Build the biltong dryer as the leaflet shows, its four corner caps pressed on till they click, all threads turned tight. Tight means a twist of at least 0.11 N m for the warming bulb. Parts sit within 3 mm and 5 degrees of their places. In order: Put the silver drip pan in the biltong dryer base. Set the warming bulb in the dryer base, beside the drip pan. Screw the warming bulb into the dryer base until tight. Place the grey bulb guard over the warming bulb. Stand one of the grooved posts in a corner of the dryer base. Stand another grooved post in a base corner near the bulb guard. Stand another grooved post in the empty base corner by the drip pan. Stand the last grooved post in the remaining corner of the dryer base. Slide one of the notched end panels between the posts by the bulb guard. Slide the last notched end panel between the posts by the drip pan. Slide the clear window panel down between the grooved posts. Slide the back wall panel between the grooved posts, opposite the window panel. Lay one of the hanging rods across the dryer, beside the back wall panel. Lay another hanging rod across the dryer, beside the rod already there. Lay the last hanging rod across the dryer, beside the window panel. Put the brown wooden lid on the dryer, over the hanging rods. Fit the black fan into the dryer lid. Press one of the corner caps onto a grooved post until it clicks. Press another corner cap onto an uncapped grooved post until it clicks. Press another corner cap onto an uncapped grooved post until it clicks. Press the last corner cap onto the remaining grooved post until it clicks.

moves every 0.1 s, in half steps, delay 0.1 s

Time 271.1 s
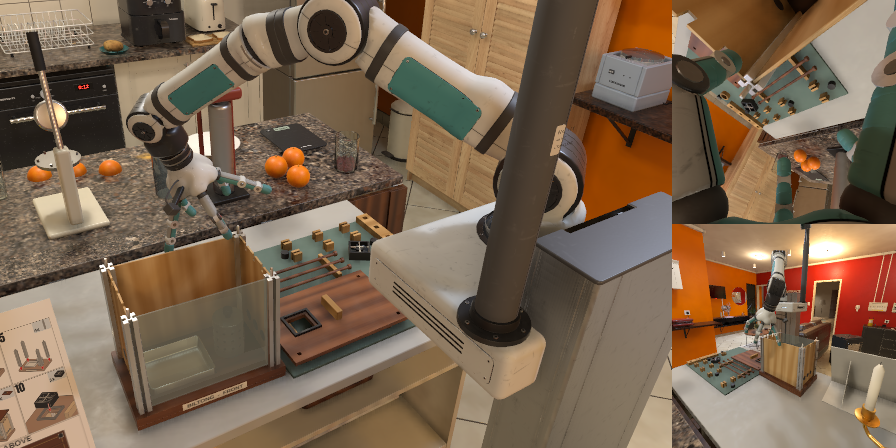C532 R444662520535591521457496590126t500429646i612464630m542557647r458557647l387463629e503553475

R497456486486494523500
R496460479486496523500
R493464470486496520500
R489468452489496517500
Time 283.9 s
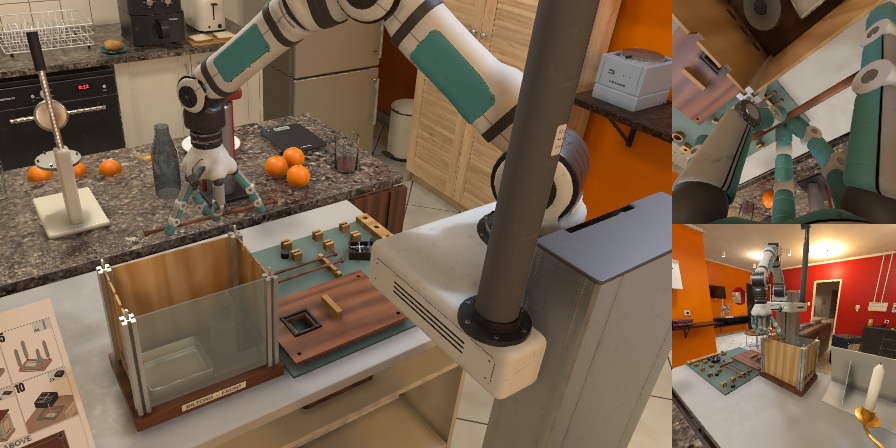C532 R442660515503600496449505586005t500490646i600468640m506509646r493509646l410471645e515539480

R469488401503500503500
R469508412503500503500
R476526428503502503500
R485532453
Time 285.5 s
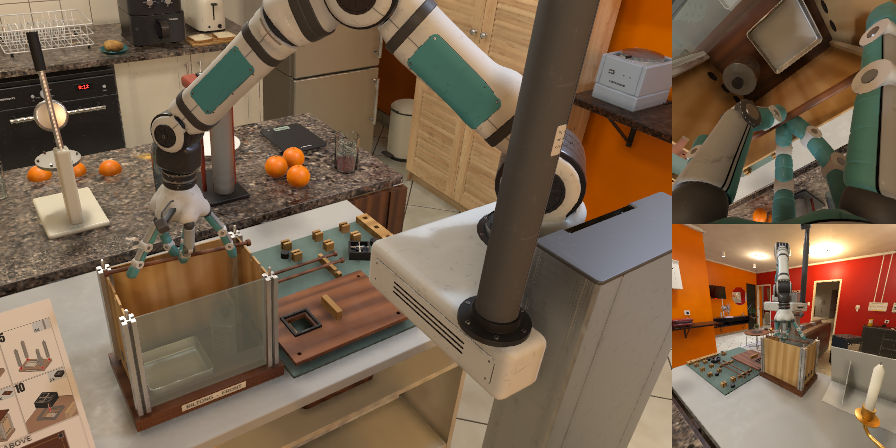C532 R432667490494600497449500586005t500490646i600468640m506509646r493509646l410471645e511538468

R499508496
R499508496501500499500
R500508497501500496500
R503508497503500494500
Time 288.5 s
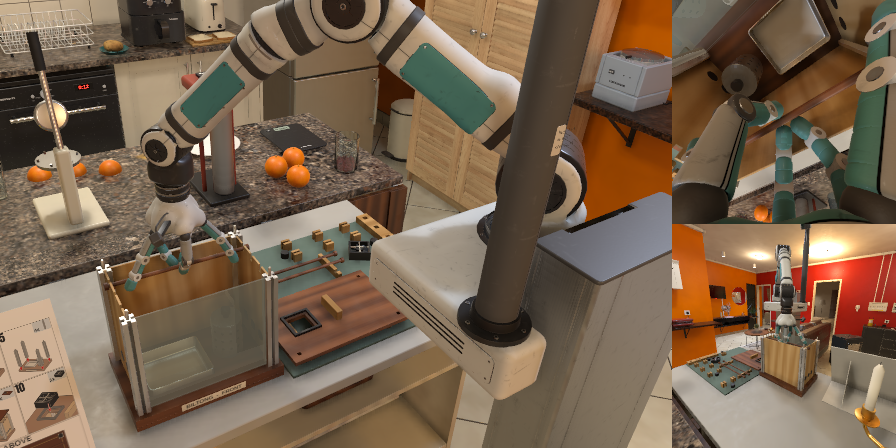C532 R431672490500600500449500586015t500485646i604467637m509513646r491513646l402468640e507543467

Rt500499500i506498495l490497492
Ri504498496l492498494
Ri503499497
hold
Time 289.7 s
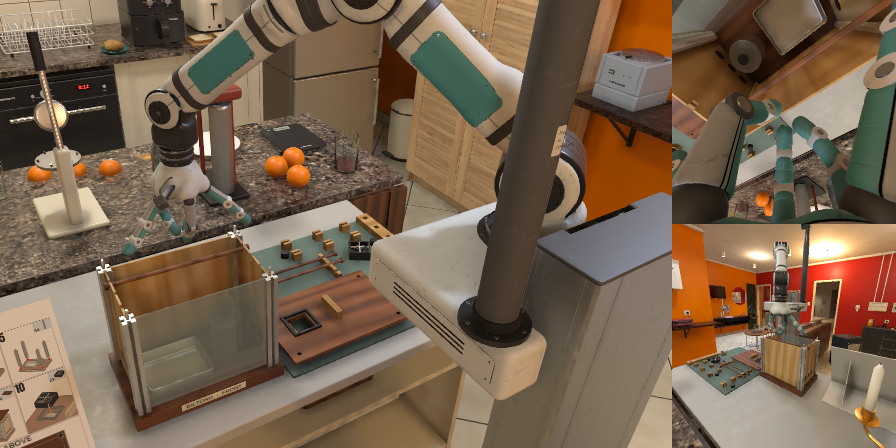C532 R433658499499600500449500586018t500483646i612464630m510514647r490514646l388464629e512537469

R534516599l499500500
R537526599
R538534598
R539540593l500499499
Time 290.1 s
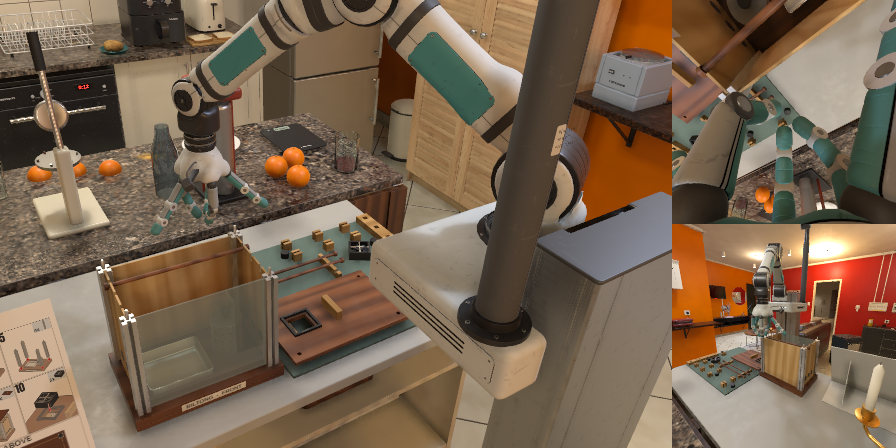C532 R440662521500600500448500585018t500483646i612464630m510514647r490514647l388464630e514540479

R544546586l498499498
R551552579500498500500
R556558571
R561562564l499500499
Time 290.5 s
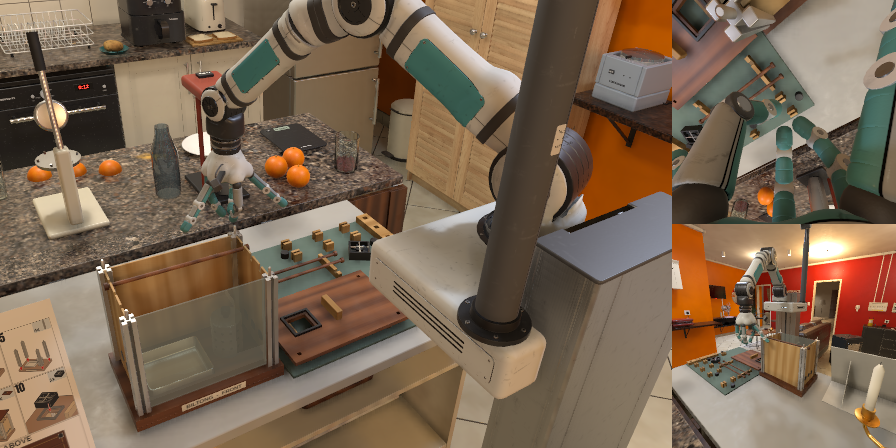C532 R449673539500600499447501585018t500483646i612464630m510514647r490514647l388464630e515548490

R566566552503500500500
R571570543
R573574531
R575576524501498501500
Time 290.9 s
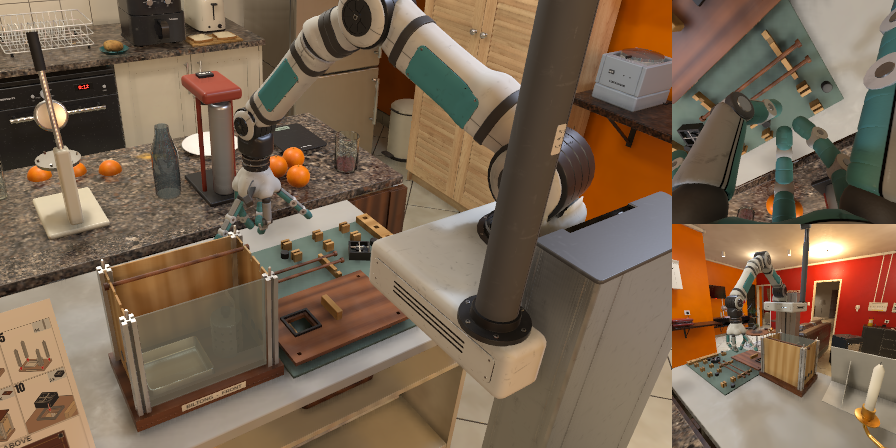C532 R463689550500600500447500585018t500483646i612464630m510514647r490514647l387464629e517554499

R574572517
R569568510
R552556504
R534546500
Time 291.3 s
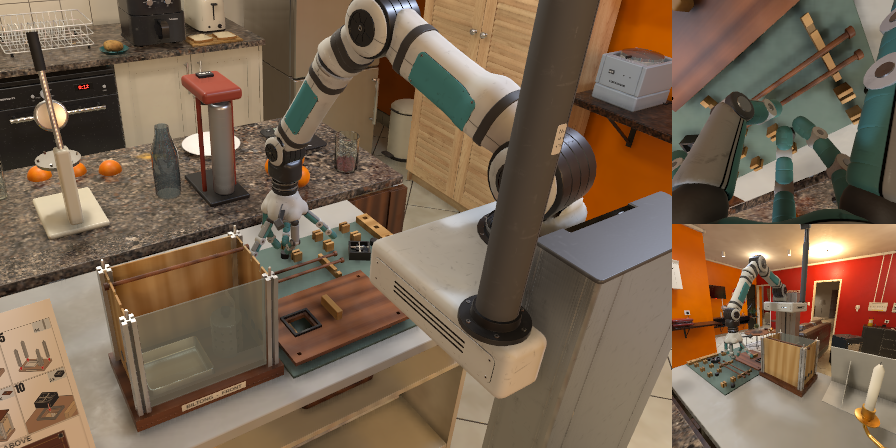C532 R478705554500600500446500584018t500483646i612464630m510514647r490514647l387464629e520560506

R517526500
R507510499
hold
hold
R508514503
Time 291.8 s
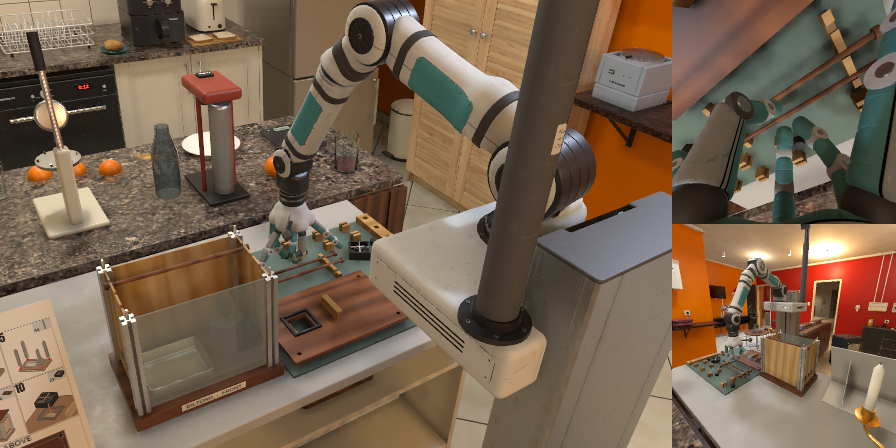C532 R481710554500600500446500584018t500483646i612464630m510514647r490514647l387464629e521564509

R511532506
R514550506
R511554506
R510548504
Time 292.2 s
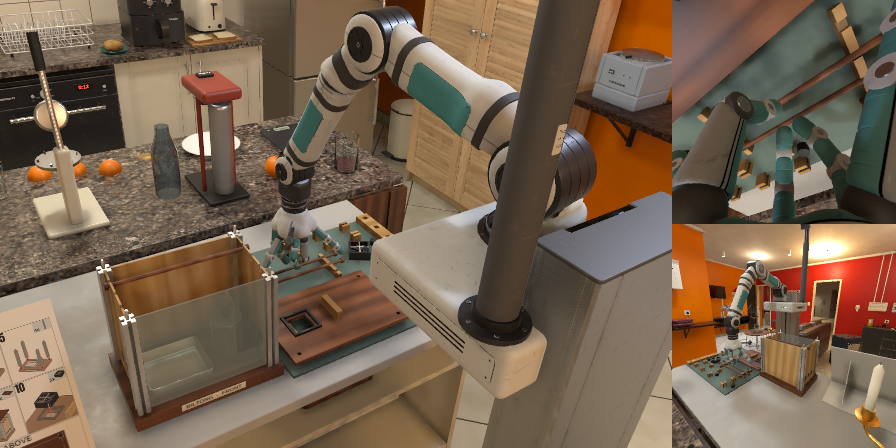C532 R482716555500600500446500584018t500483646i612464630m510514647r490514647l387464629e520569511

R507534501
R504518499
hold
hold
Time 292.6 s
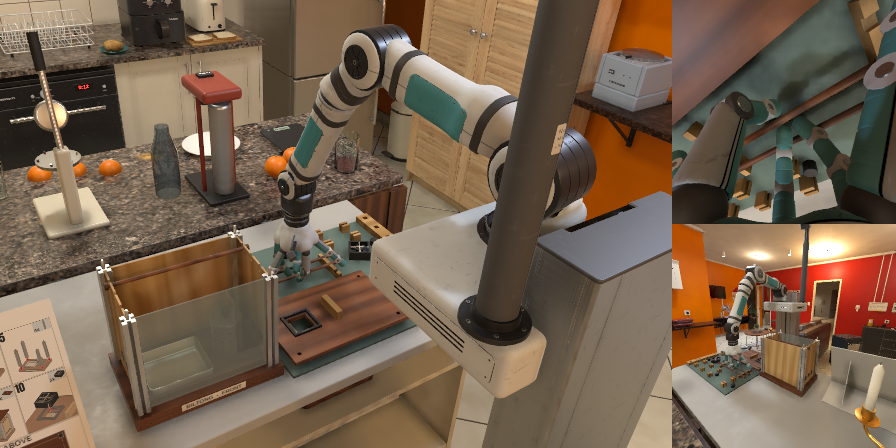C532 R483724555500600500446500584018t500483646i612464630m510514647r490514647l387464629e520576512

Rt500501500i501500499m499498500r501499500
Rt500504500m497496500r503496500
Rm497496500
Rt500504500m496495500r503496500
Rt500504500m496495499r503495499
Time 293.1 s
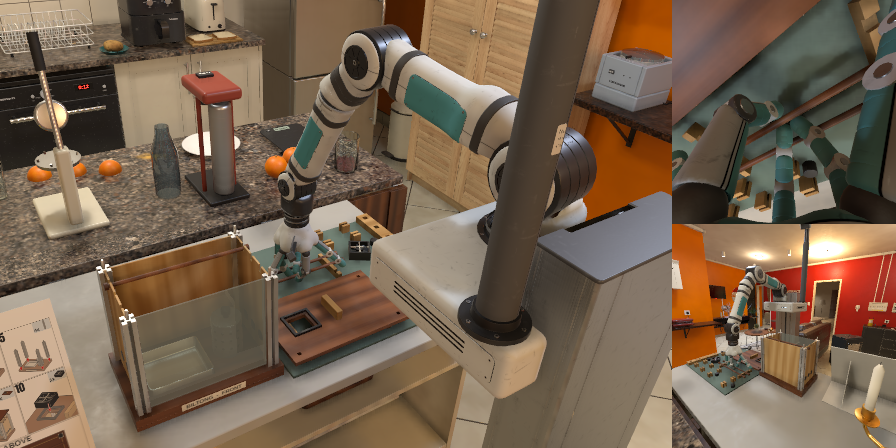C532 R483724555500600500446500584012t500486646i611464631m508511647r492511647l387464629e520576512

Rt500504500m499499499r500499499
Rt500505500r500500499
R504498499t500504497i501499499m496494496r503495497l501500501
Rt500507495i498500501m493490494r507491495l505501504
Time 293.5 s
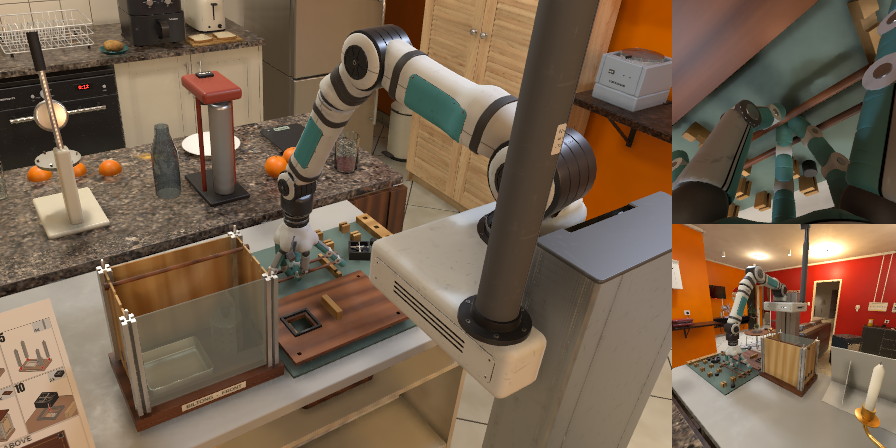C532 R483724555500600500446500584008t500490647i611464631m507511647r493511647l387464629e520576512

Rt500511492i495501504m491487492r509488492l506502505
Ri494502505r508489493l506502505
Ri494502505r507490493l506502505
Ri494502505l506502505
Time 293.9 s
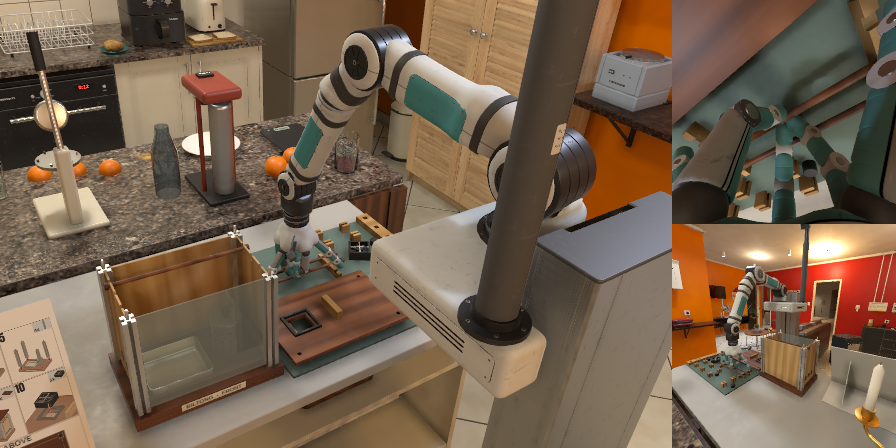C532 R483724556499600500446499584005t500490646i607465634m506509647r494509646l393465634e520576512

Ri494502504l506502504
Ri494502504l506502504
Rl506502504
Ri495502503r508491493l507502504
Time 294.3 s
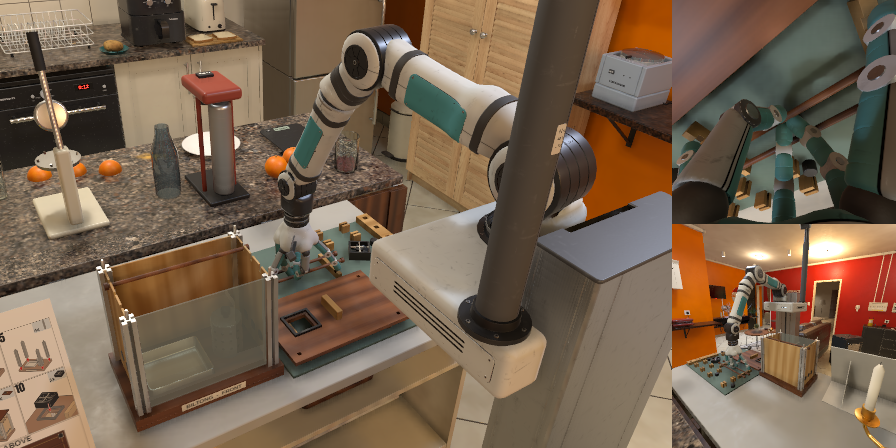C532 R483724556499600500446499584004t500491645i600467640m506509647r494509646l400468639e520576512

hold
Ri495502503l505502503
Ri496502502l505502503
Rt500505497m494492495r505493496l504502502
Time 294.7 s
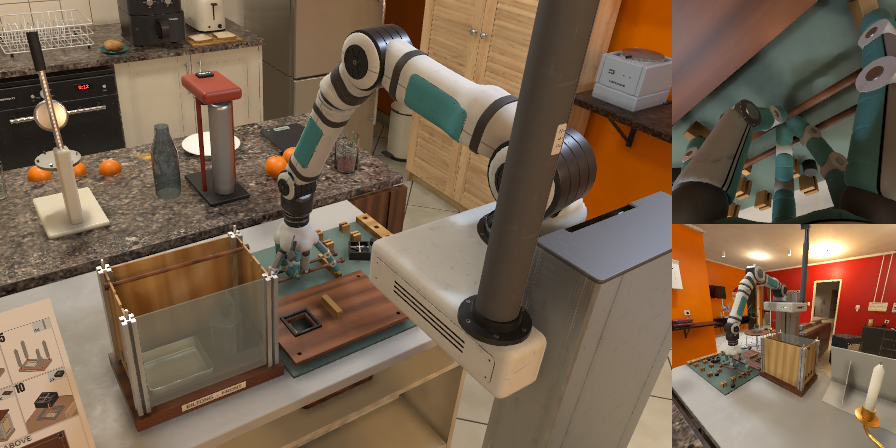C532 R483724556500600500446500584004t500491645i596469642m506509647r494509646l405469642e520576512

R503502500500500500500t500501500i500501500m496495497r503496498l500501500
Rt500499501i504499497m495495497l495499497
Ri507498496l492498495
hold
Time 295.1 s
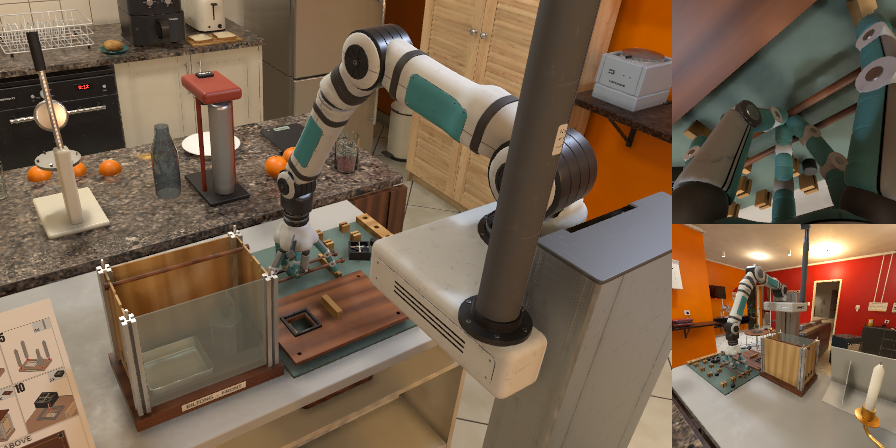C532 R483724556500600500446500584003t500492645i594469643m506508647r494508647l407469643e520576512

Rt500501499i505498497m496495496l494498497
Ri503499498l496499498
Ri503499498m496495497
Rl496499497
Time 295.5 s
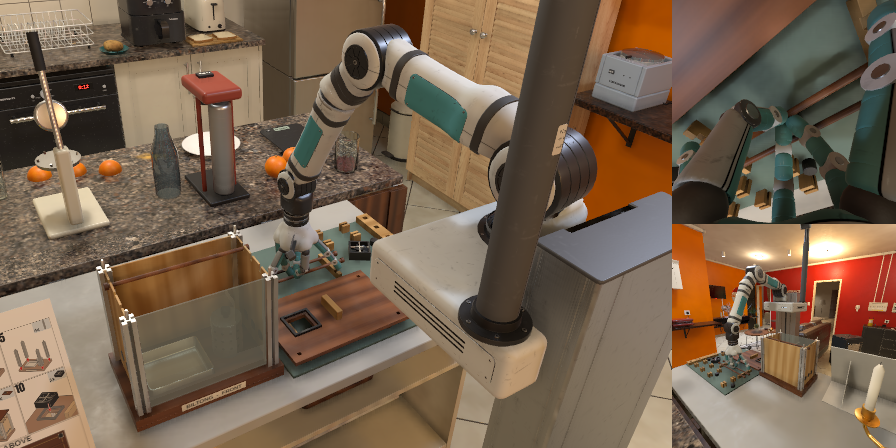C532 R483724556500600500446500584003t500492644i601467639m506508647r494508646l397466638e520576512

hold
hold
hold
hold
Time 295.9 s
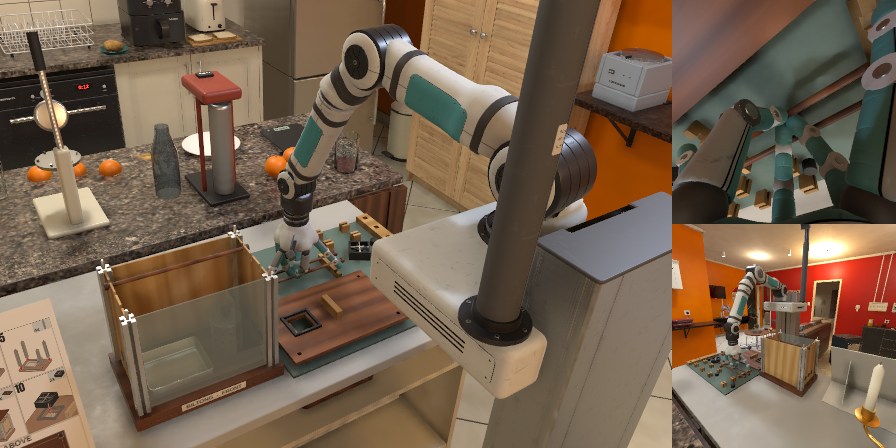C532 R483724556500600500446500584003t500492644i602467638m506508647r494508646l394466636e520576512

Rt500500501m495495496
hold
hold
Rt500501499m496496497
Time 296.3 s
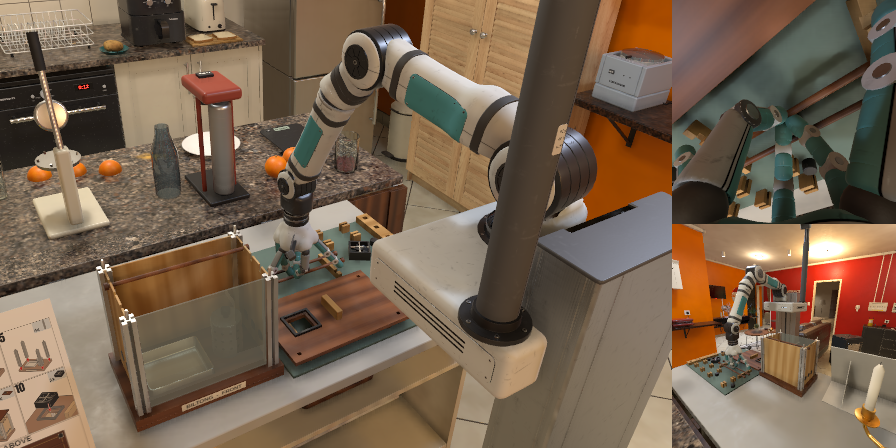C532 R483724556500600500446500584003t500492645i602467638m506507647r494508646l393465635e520576512

hold
hold
hold
hold
Rt500500501m496495496
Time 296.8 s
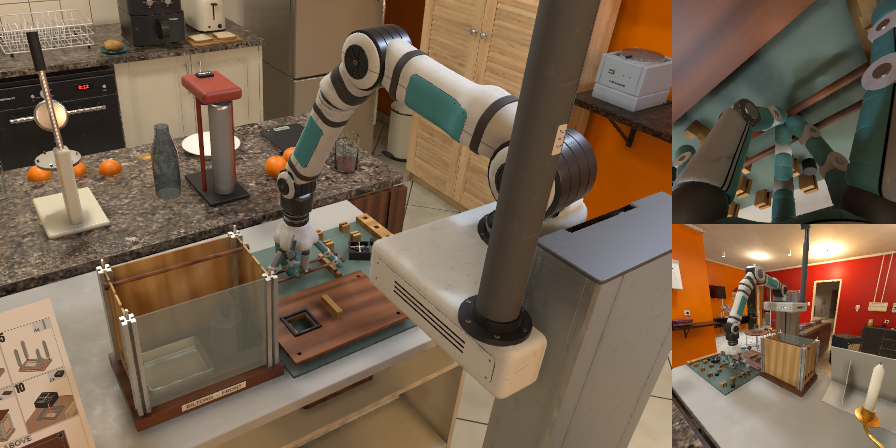C532 R483724556500600500446500584003t500492644i602467638m506508647r494508646l393465635e520576512

hold
hold
Rt500501499m496496497
hold
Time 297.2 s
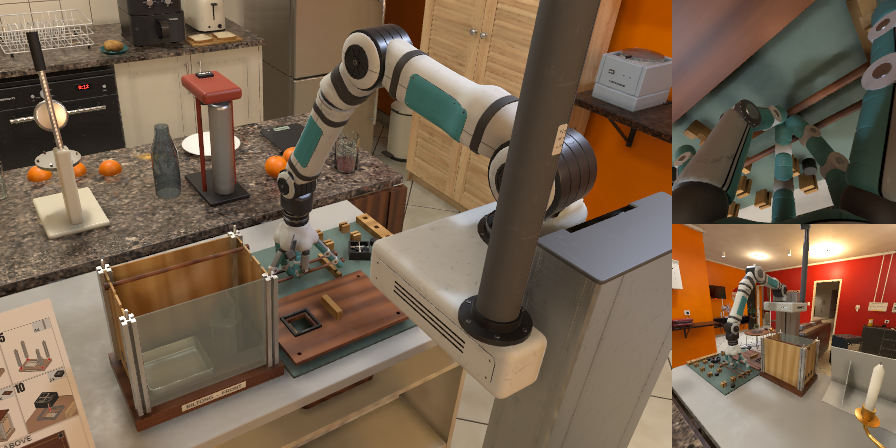C532 R483724556500600500446500584003t500491645i602467638m506507646r494507646l393465635e520576512

hold
R501480496m496495497
R496454493t500501500m496496497
R482428487t500502499
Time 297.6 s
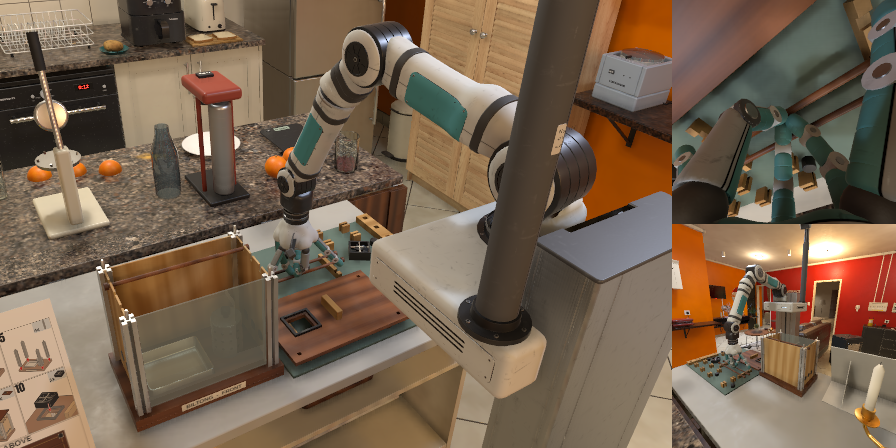C532 R483721555500600500446500584001t500492644i602467638m506506646r494506646l393465635e520575512

R468412482t500503499i499500500m495497498r504498498
R458410477t500499502i510497491m497500501r502500501l494498494
R470444484t500500502m496497503r504498503
Rt500502502m495497502r505497503
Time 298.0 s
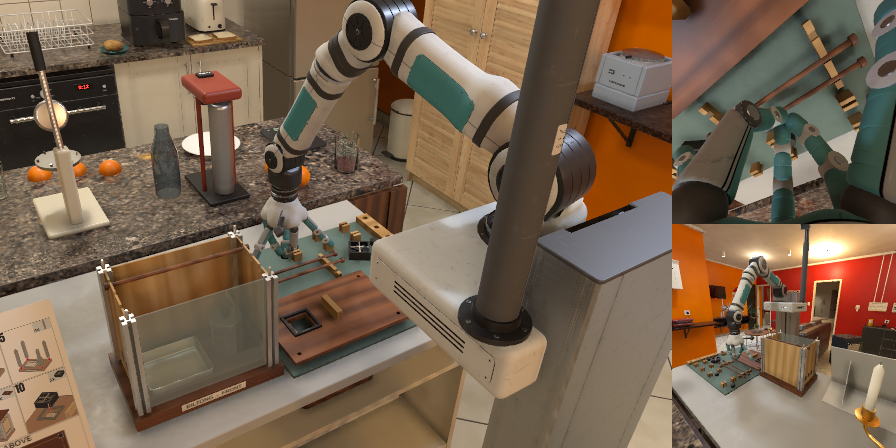C532 R475704551499600501446499584001t500492645i606465634m506506647r493506647l392465634e519562506

Rt500504501
R504498501t500501499m494496497r506496497
Rt500506496i499500501m492492495r508492495l498499498
Rt500504497i498501502m493494496r507494496l500500499
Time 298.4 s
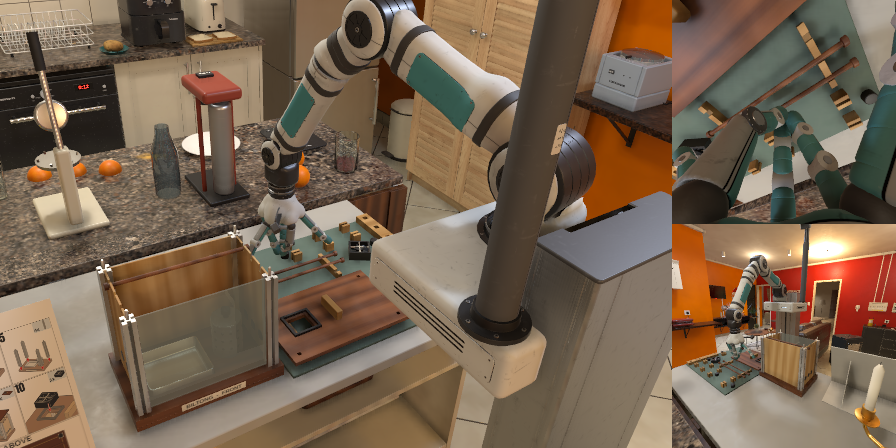C532 R475703551500600500446500584000t500493647i612464629m506505650r494505650l392465633e519561505

Rt500504498i497501503l501500500
R511512503t500501499i499500502m495497498r505497498l499500499
R524528510t500495500i501500500m500504499r500504499l495498496
R532540516t500490500i502499498m503508498r497507496l493498494
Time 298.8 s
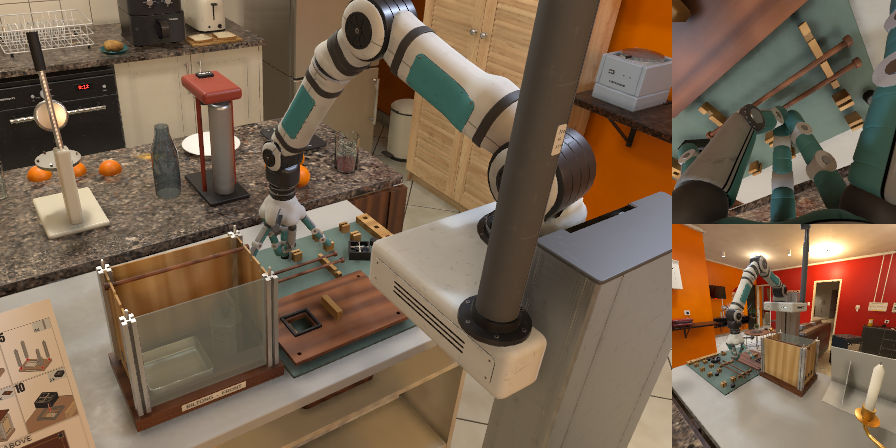C532 R476705552500600500446500584000t500492647i611464631m506504651r494504651l396466637e519561506

R534544517t500490500m505511496r497508496
R530542513i503499497m505510498r493513500l494498494
R521540507i502499498m504507499r496508500l496499496
R513536504m502503500r498504500
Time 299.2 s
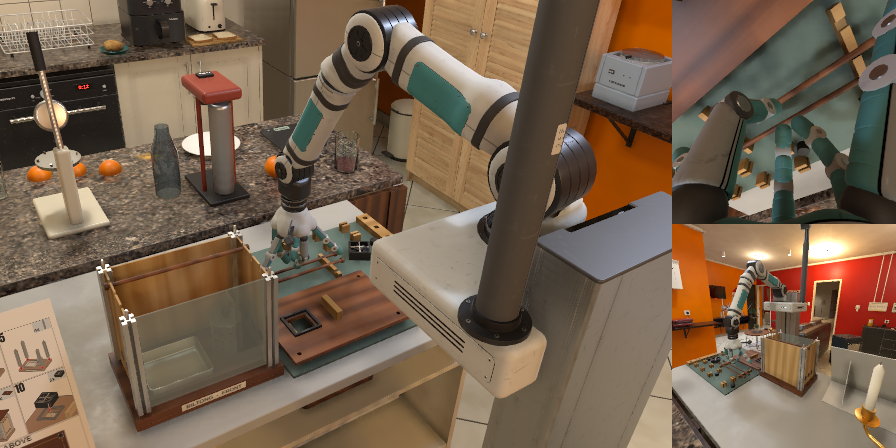C532 R482715555500600500446500584019t500482647i610464632m510513647r490513648l391464632e521568510

R507534501t500499500i504499497l496499496
R504534499l496499496
R503532500i503499498
R503520500
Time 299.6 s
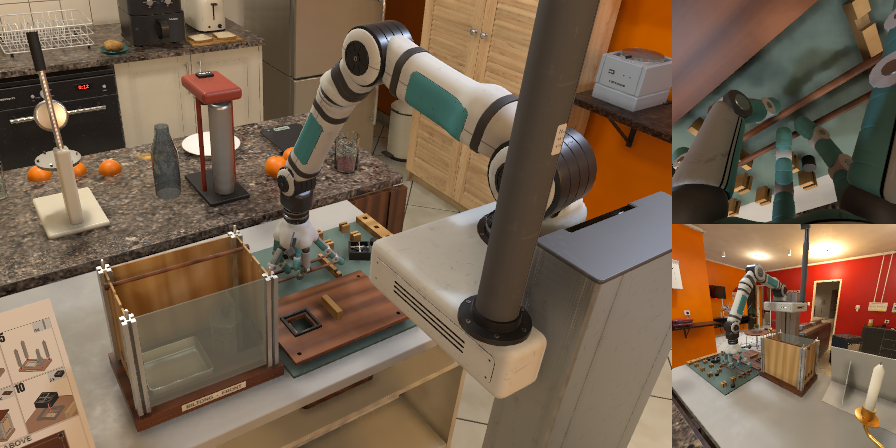C532 R483723555500600500446500584022t500481647i612463629m512515647r489515647l391465633e520574512

hold
R503498500
Rt500501500m499500500r501499500
Rt500504500m497497500r503496500
Rt500505500m496496500
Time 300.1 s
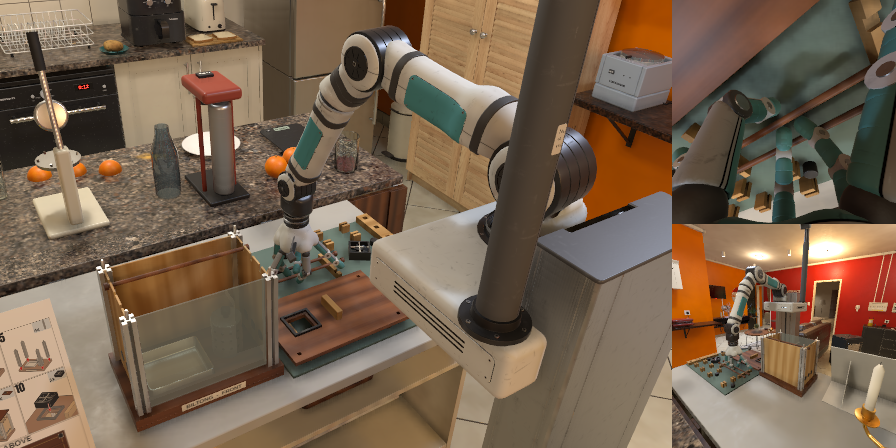C532 R483725556500600500446500584021t500481647i612463630m511515647r489515647l391465633e520577512

Rt500505500m497496500r503495500
Rt500505500m496495500r504495500
Rt500505500m497495500r504495500
Rt500505500m496495499r501499499
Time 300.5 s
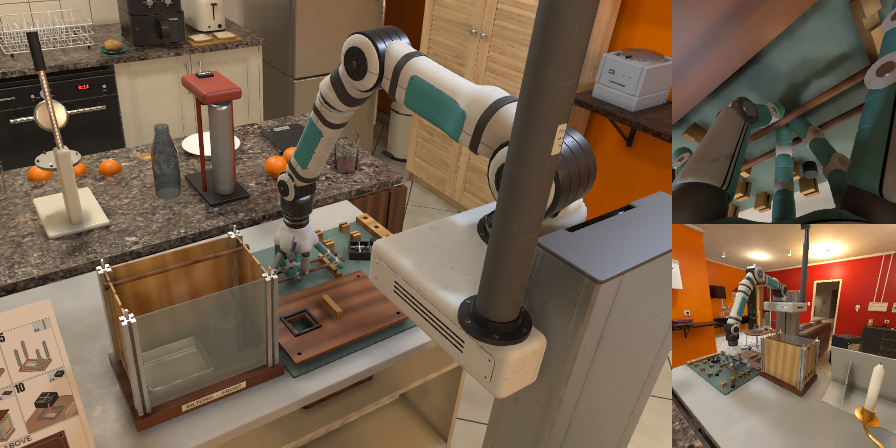C532 R483725556500600500446500584009t500488647i612463630m508511648r493510648l391465633e520577512

Rt500502499m498497498r502497498
Rt500506496i499501501m495494495r505493495l498499498
Rt500511493i496502504m493491493r508489493l501500501
Rt500513492i493502506m492489492r509488492l504501504
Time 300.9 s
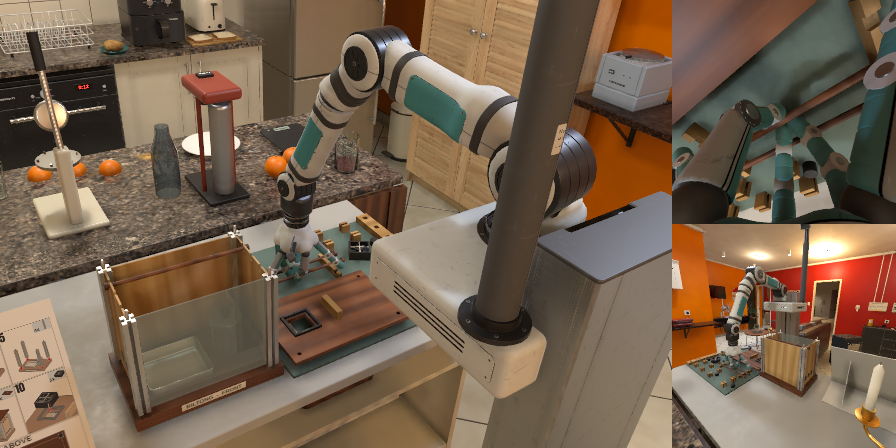C532 R483725556500600500446500584007t500489647i611464631m507509647r493509647l391465633e520577512

Ri493502506l506502505
Ri493502505l506502505
Ri495502504l505501504
Ri496501503
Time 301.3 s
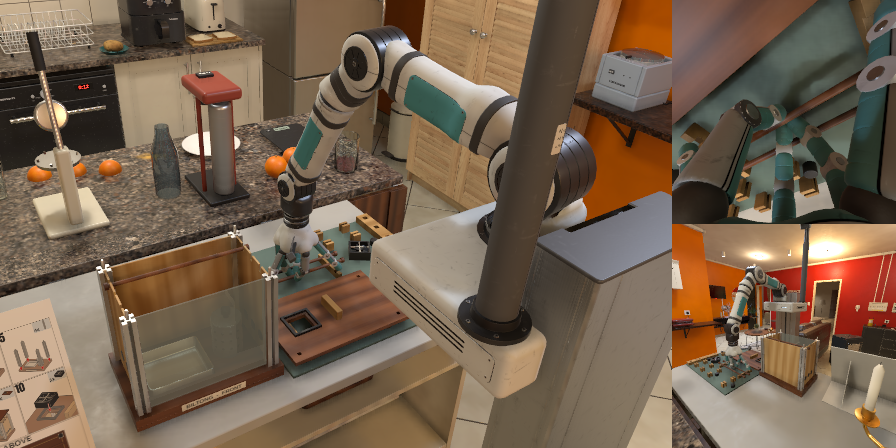C532 R483725556500600500446500584005t500490646i602467638m506509647r494509647l397467638e520577512

Ri496501503
Ri498501501l501501501
hold
hold
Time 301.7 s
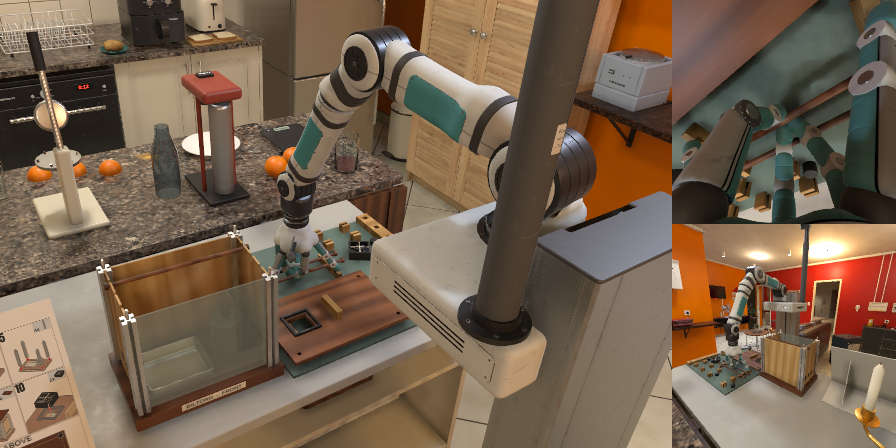C532 R483725556500600500446500584005t500490646i599467640m506509647r494509647l400467640e520577512

R500476497
R494450497
R479430493
R463420486
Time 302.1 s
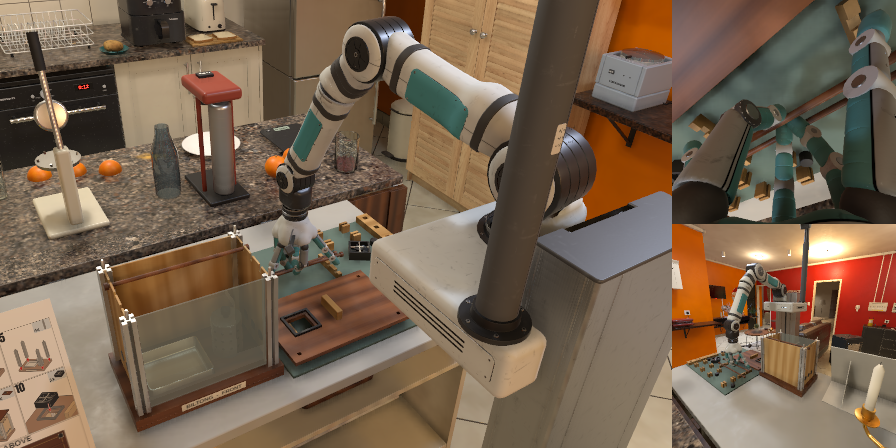C532 R482718555500600500446499584005t500490646i596469643m506509647r494509647l400468640e520572511

R449416480
R443416477499502499500
R443418474
R443416472
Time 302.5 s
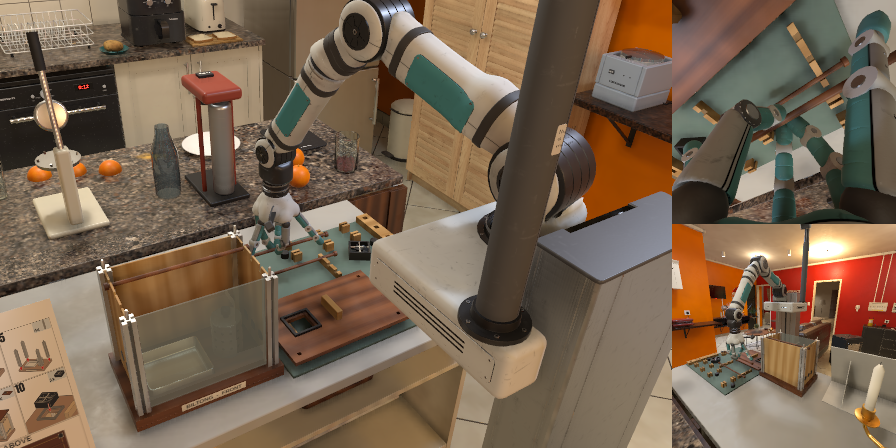C532 R470700551500600500447500585005t500490646i595469643m506509647r494509647l400468640e518561505

R445416467
R446418463
R449422457
R451422453
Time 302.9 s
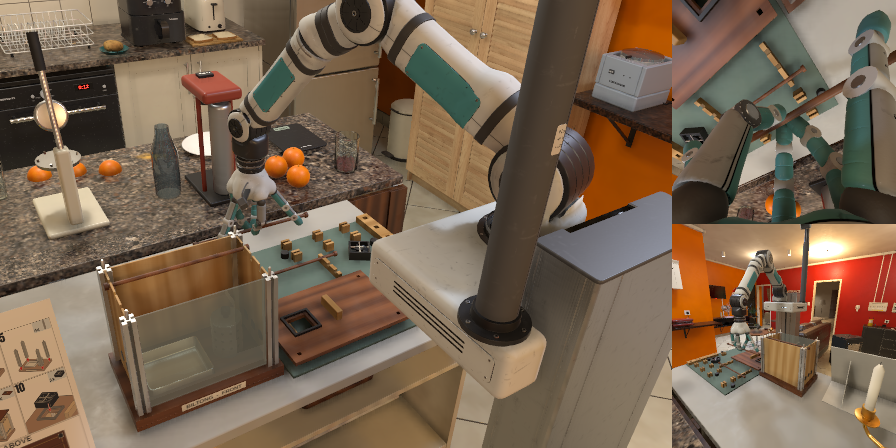C532 R458683544500600500447500585005t500490646i595469643m506509647r494509647l400468640e516552496

R453426445
R458430438
R465436428500502500500
R470442419
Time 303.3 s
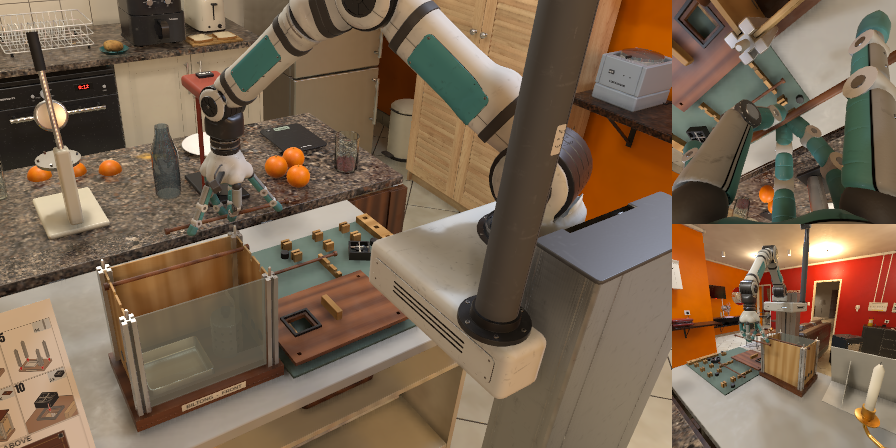C532 R447668531500600500447500585005t500490646i595469643m506509647r494509647l400468640e515544487

R476452411
R480462407499500501500
R482472402
R485480400
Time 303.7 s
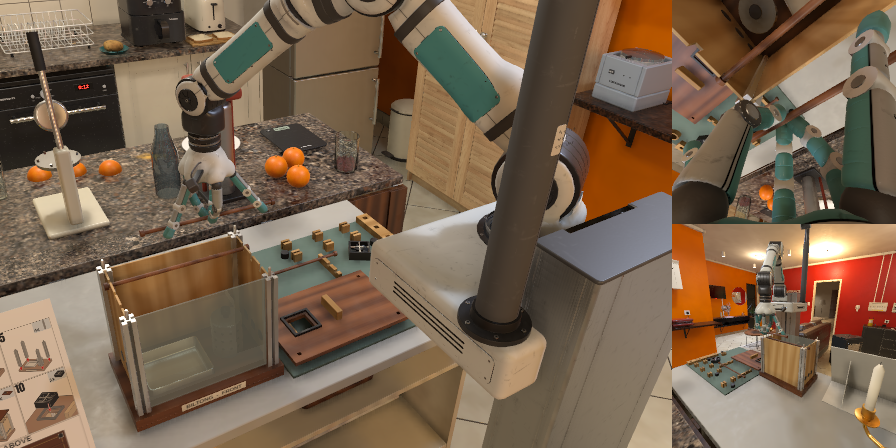C532 R442658512500600501448499585005t500490646i595469643m506509647r494509647l400468640e516536476

R486494398
R489508401
R492520412
R494526429
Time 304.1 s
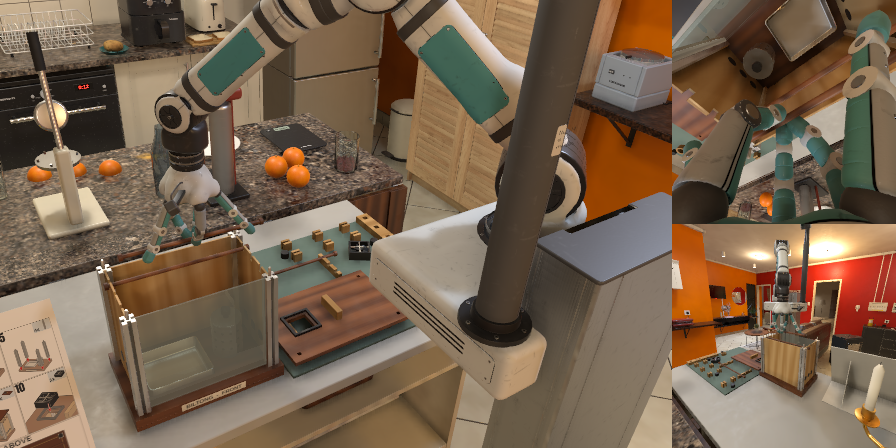C532 R438659490500600501448499585005t500490646i595469643m506509647r494509647l400468640e515533466

R499528453
R500524475
R503516489
hold
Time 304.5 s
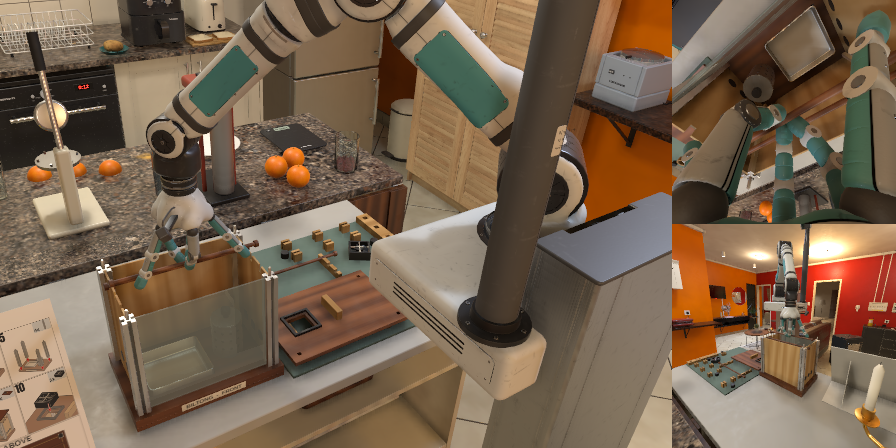C532 R437665481500600500448500585005t500490646i595469643m506509647r494509647l400468640e513535462

hold
R504496499500502500500
hold
hold
